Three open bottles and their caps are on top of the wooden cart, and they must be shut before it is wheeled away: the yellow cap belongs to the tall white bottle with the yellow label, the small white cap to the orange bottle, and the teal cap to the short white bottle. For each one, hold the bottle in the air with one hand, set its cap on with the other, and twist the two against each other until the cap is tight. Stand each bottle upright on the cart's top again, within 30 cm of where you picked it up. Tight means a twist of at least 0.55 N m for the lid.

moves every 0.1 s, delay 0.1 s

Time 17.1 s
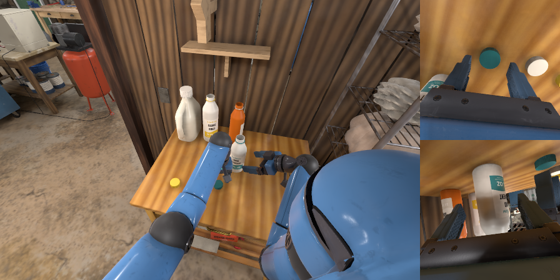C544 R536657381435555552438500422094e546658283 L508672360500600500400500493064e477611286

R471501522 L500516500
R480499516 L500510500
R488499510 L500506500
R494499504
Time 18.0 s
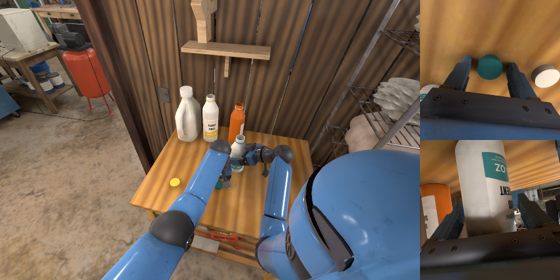C544 R526657389435555552437500422094e545657287 L508678360500600501400500493064e477610286

L500500500500500500460
L500499500500500500460
R500500499500500500460 L500499500500500500490
R500500499500500500490 L500500500500500500490
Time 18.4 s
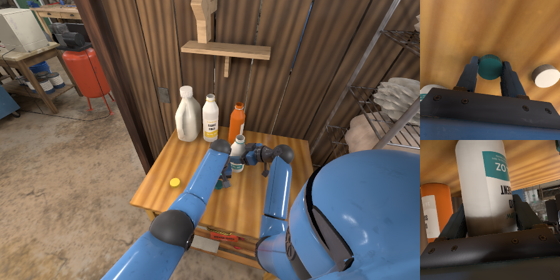C544 R526657389435555552437500422074e545657287 L508678360500600500400500493040e477610287

R500500499500500500490 L500500499500500500490
R500500500500500500490
hold
L500500500
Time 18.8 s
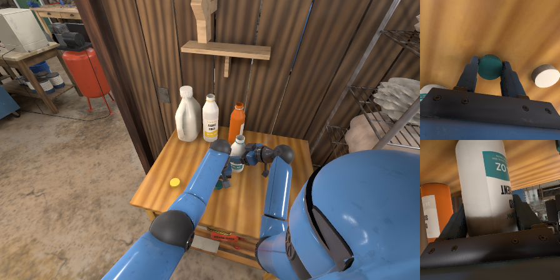C544 R526657389435555552437500422074e545657287 L508678360500600500400500493040e477610286

hold
hold
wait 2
R500499499 L500498500
R500494499e500494499 L500493500e500494500
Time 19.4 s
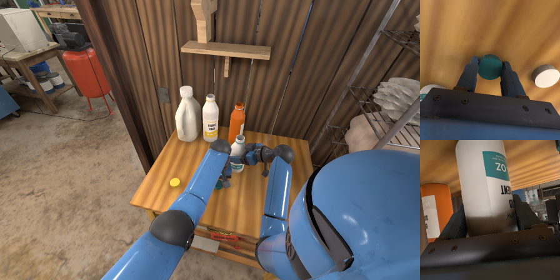C544 R526657389435555552437500422074e545657287 L508678360500600500400500493040e477610287

R500485500e500485500 L500485500e500485500
R500476500e500480501 L500478499e500480500
R500471499e501479502 L500474498e500481499
R500474499e501480501 L500476498e500481499
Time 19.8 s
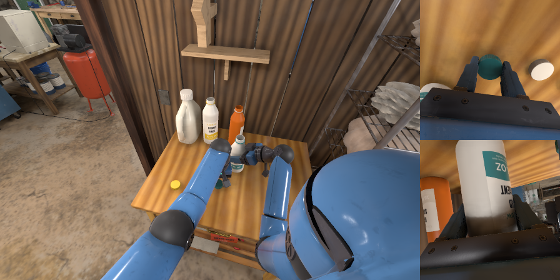C544 R526656388435555552437500422074e545655287 L508677360500600500400500493040e477609286

R500478499e500480500 L500479499e500480500
R500480499e500480499 L500481500e500480500
R500479500e500480500 L500480500e500480500
R500482500e500480499 L499482500e500479500
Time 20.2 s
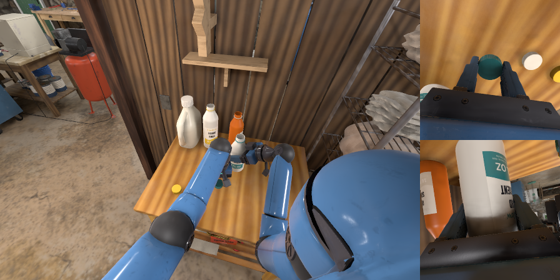C544 R526656388435555552437500422074e545655288 L508676360500600500400500493040e477609286

R500489499e499484497 L499490499e500482501
L500497499
hold
hold
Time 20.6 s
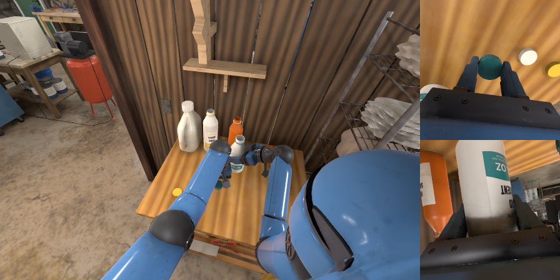C544 R526658388435555552437500422074e545657287 L508678360500600500400500493040e477610287

hold
hold
R497498498 L498491500500493500500
R493499497 L495481501500484500500
